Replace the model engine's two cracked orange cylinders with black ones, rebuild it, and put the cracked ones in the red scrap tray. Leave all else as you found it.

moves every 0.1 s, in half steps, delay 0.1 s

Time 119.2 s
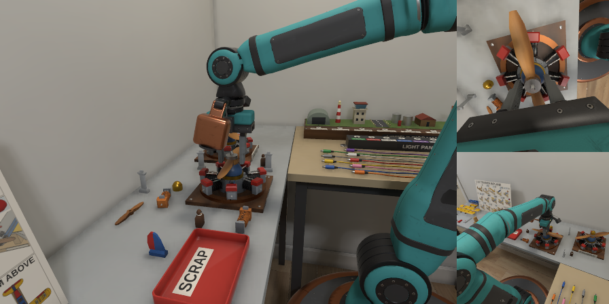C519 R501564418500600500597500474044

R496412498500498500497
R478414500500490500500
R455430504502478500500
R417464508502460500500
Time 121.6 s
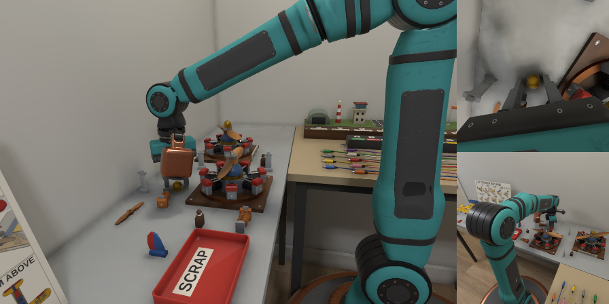C519 R463584423500600500594500535041

hold
hold
hold
R502496498500500500460
hold
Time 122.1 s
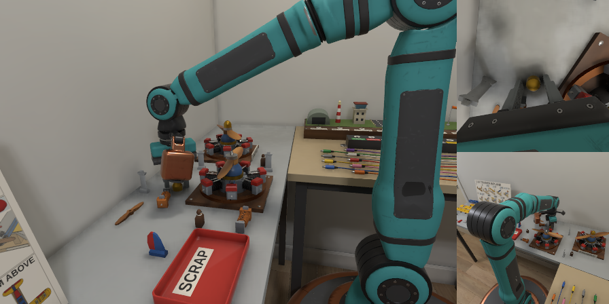C519 R463585423500600500594500535041

hold
hold
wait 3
R502482498
R502462498
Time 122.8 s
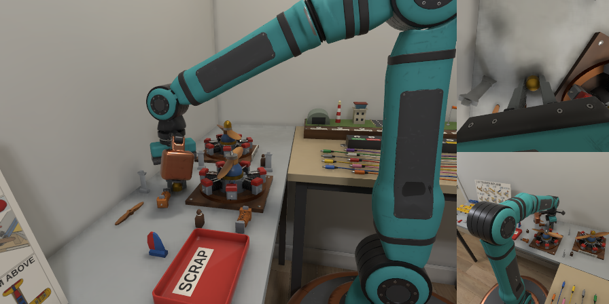C519 R463585423500600500594500535027

R502432498
R506408501
R516390498500492500500
R535384495500484500500
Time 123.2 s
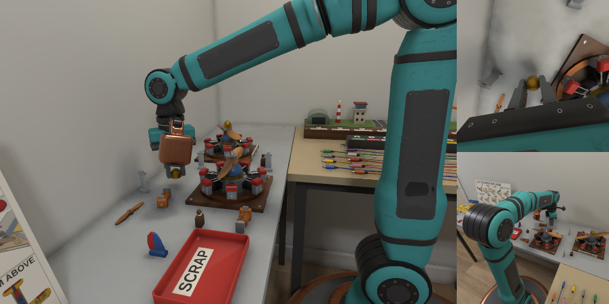C519 R464573423500600500593500536027

R565384492502470500500
R591388491502458500500
R618406487500446500500
R630426485500440500500
